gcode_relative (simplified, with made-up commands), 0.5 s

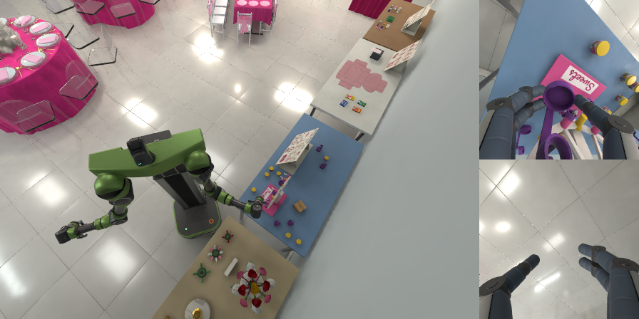R 51 -767 129, 0 -9 -100, 100 5 -1, 59, tips 0 -39 145, 12 37 146, -12 38 147. L 245 588 148, -12 25 -96, -87 43 23, 40, tips 0 30 145, 12 -28 146, -12 -27 146. Base. Camera 582 280 1746, -43 15 -89, 29 96 2

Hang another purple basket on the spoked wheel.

T1 G91 G1 X0.0 Y0.0 Z0.0 A0.0 B0.0 C0.0 S59.5
T2 G91 G1 X13.4 Y12.5 Z-1.0 A0.7 B-0.3 C0.0 S24.9
